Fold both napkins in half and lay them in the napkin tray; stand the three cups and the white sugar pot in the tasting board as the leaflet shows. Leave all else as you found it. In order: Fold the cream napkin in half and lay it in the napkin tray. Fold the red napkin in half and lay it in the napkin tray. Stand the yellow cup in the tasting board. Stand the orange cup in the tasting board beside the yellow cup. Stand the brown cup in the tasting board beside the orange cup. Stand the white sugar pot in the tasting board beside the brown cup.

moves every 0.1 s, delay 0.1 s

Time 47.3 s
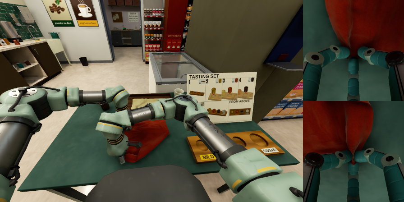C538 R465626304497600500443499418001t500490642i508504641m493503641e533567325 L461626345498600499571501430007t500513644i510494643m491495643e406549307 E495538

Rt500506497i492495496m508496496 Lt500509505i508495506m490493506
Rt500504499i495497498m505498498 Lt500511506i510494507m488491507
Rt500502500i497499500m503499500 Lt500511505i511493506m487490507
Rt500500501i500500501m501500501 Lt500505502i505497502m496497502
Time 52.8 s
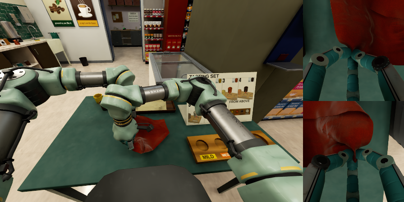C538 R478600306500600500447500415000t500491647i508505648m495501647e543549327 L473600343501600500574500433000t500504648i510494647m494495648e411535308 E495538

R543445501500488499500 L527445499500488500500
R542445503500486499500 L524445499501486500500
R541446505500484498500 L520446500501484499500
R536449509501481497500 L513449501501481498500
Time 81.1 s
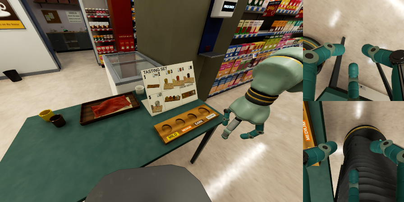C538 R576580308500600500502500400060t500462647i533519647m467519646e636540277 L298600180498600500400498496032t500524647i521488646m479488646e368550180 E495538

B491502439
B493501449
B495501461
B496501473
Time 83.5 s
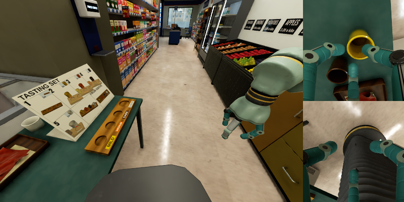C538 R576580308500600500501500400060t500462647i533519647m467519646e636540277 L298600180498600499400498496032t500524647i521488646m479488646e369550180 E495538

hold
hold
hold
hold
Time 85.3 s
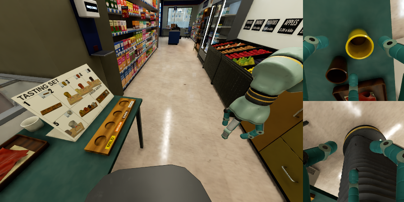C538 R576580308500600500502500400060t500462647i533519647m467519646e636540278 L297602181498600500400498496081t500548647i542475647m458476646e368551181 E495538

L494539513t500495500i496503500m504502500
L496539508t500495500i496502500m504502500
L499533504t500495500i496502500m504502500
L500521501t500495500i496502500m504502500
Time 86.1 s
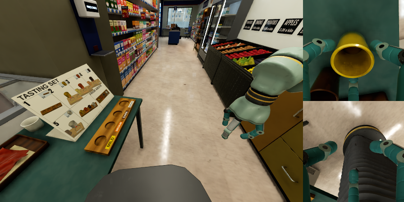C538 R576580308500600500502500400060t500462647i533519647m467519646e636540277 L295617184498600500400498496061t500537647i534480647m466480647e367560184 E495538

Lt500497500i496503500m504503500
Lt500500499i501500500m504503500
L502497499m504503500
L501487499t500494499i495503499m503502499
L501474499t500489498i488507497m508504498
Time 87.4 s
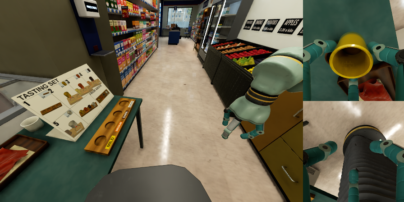C538 R576580308500600500501500400060t500462647i533519647m467519646e636540277 L305595195497600499401497513053t500532646i532480647m471483646e372549174 E495538

L558499554501526499500
L558499554501526499500
L557499554501527499500
L557499553501527499500e497508503
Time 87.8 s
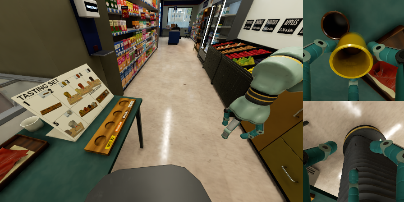C538 R576580308500600500502500400060t500462647i533519647m467519646e636540278 L322595211497600500408497539053t500532646i532480647m471483646e377551168 E495538

L557500553501527499500
L557500554500526500500i485511495m513507496
L557500554500526500500
L557499554500526500500e482505524
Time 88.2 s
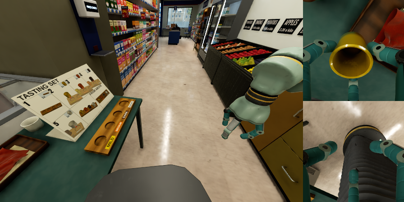C538 R576580308500600500502500400060t500462647i533519647m467519646e636540277 L341596230497600501425497566053t500532646i533481647m471483646e374554171 E495538

L557498553501527499500e480507531
L556498553501527499500e477507537
L556498553501527499500e475505544
L556499553500526499500e473501552
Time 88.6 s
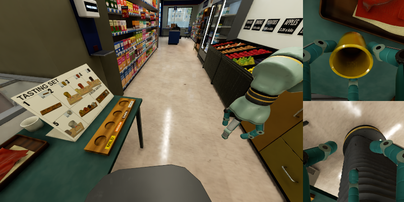C538 R576580308500600500502500400060t500462647i533519647m467519646e636540277 L356595245498600502444497583053t500532646i533481647m471483646e369555178 E495538

L556499553500526499500e475500560
L556499553500526500500e475499566
L556498553501526500500
L556499553501527500500
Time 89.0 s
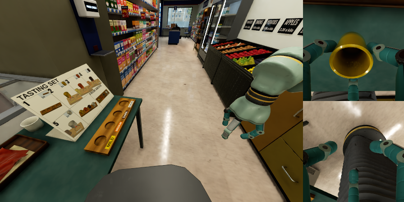C538 R576580308500600500502500400060t500462647i533519647m467519646e636540277 L372596262499600502469498595053t500532646i533481647m471483646e361556195 E495538

L556498553501527499500
L556498553500527499500
L556499553500526499500
L556499553500526500500
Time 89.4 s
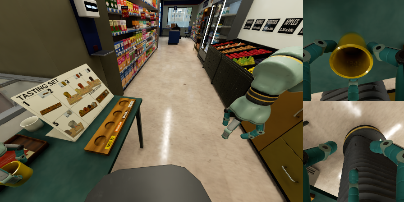C538 R576580308500600500502500400060t500462647i533519647m467519646e636540277 L389595279499600502498498600053t500532646i533481647m471483646e356553219 E495538

L556499553501526500500e511488587
L557499553501526500500e518489587
L556499553501526500500t500489497m514506495
L556498553500526500500
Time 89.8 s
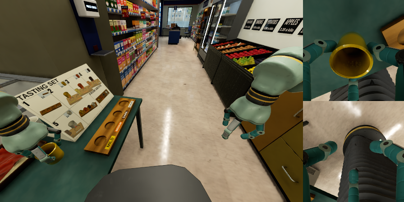C538 R576580307500600500501500400060t500462647i533519647m467519646e636540277 L408596298500600502529498596053t500532646i533481647m471483646e359549252 E495538

L554498551500526500500
L551499548500524499500
L543499540501520499500
L533499531501516499500
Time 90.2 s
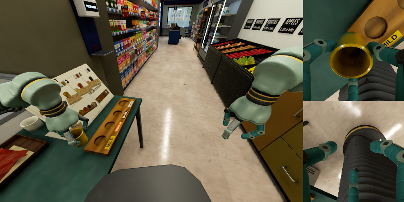C538 R576580307500600500502500400060t500462647i533519647m467519646e636540276 L424596314501600501553498585053t500533647i533481647m472482646e369547274 E495538

L521498519501510500500m512507496
L511498509
hold
hold
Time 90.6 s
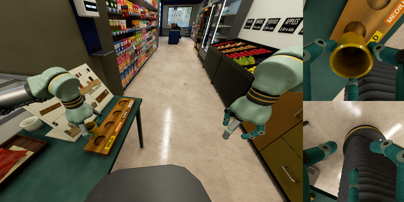C538 R576580307500600500502500400060t500462647i533519647m467519646e636540276 L431596321501600502562498578053t500533647i533481647m471483646e373546280 E495538

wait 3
L500499499
L499499499
hold
hold
L500510500
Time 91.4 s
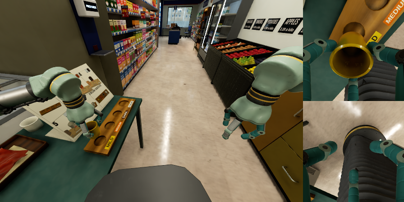C538 R576580307500600500501500400060t500462647i533519647m467519646e636540276 L431596321501600502562498578053t500533647i533481647m471483646e373546280 E495538

L502521501
L503534502
L503539502
L502536502t501489497i484509495m511507496
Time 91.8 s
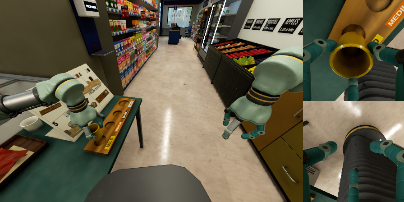C538 R576580307500600500502500400060t500462647i533519647m467519646e636540276 L432603322501600502562498578053t500533647i533481647m471483646e373549281 E495538

L501530500
L501522500
L500517499t501489497i483510494
L500511499
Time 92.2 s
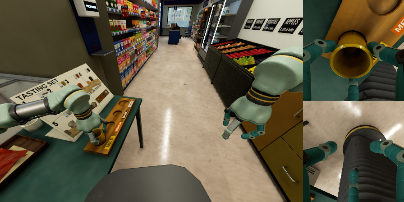C538 R576580307500600500502500400060t500462647i533519647m467519646e636540276 L432613322501600502562498578053t500533647i532481647m471483646e374556281 E495538

hold
Lt501488497i485510495
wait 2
L499500499t500494498i492505498m506503498
L499499499t500500499i499500500m500500501
L499497499t500502500i501499500m499499500
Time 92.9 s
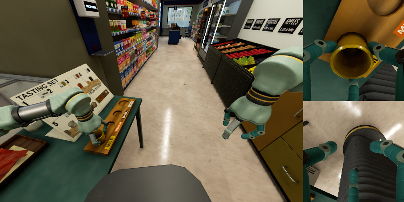C538 R576580307500600500502500400060t500462647i533519647m467519646e636540276 L432614322501600502562498578055t500534647i532480646m469483646e373557281 E495538

L500494499t500503500i502499500m498499500
L500486499t500503500i503499500m497498500
L500476498t500509500i507497500m493496500
L497464494500497500500t500516500i513493500m487492500
L493457488500492500500i510495500m489493500
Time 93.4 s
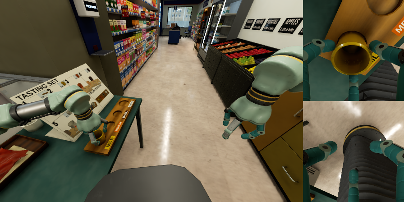C538 R576580307500600500502500400060t500462647i533519647m467519646e636540276 L432610322501600502562498578067t500541647i537478646m464480646e373554281 E495538

L488459481500486500500i505497500
L484466475500482500500i501500500
L481473471499478500500
L480476469499477500500
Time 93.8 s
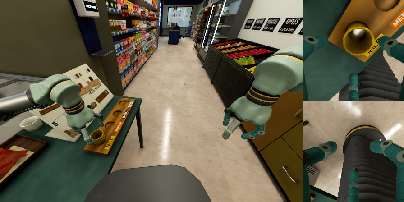C538 R576580307500600500502500400060t500462647i533519647m467519646e636540276 L429598317501600502551498586087t500552647i545474646m455474646e370548275 E495538

L480477469499476500500
L480478468499476500500
L480478469499476500500
L479478469499476500500
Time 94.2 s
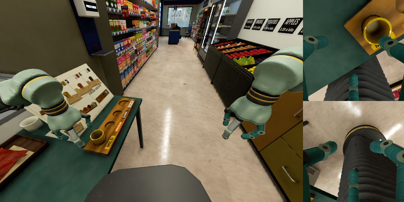C538 R576580307500600500501500400060t500462647i533519647m467519646e636540276 L423592309500600502530498595088t500552647i545474646m455474646e366547269 E495538

L480478468499476500500
L480478468499476500500
L481479470499477500500
L483481473499480500500
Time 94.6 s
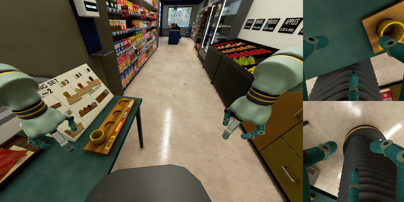C538 R576580307500600500502500400060t500462647i533519647m467519646e636540276 L417586299500600501505499600088t500552647i545474646m455474646e362545259 E495538

L486485478499484500500
L490488483499488500500
L494492490499492500500
L497495494
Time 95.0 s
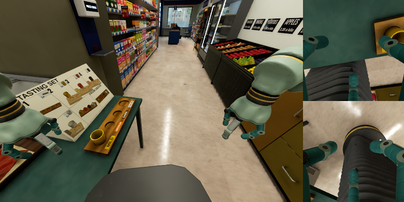C538 R576580307500600500502500400060t500462647i533519647m467519646e636540277 L412581292500600500484500599088t500552647i545474646m455474646e359544251 E495538

hold
hold
hold
R500498499 L500498499
R500494499e500495501 L500495499e500496501
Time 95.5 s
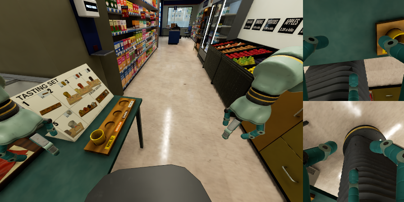C538 R576580307500600500502500400060t500462647i533519647m467519646e636540277 L412580291500600500482500598088t500552647i545474646m455474646e359544250 E495538

R500489499e500489501 L500490499e500490501
R500482499e500482501 L500483499e500484501
R500477499e500477501 L500477499e500477501
R500471499e499472501 L500471499e500472501
